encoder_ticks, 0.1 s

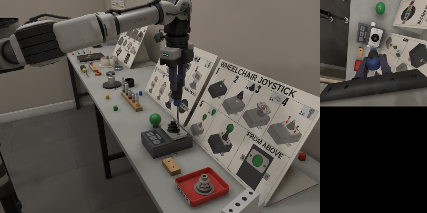R joints 87 103 -85 88 104 -95 76, 654 -363 238, 0 1 -100, 95 30 0, 31. Torso joints 654. Base. Camera 172 -988 541, 50 75 -43, 82 -57 -4
3037,3221,1083,3054,3226,964,2907,31,654,0,0,2048

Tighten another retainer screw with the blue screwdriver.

3034,3202,1101,3052,3206,943,2591,22,655,0,0,2048
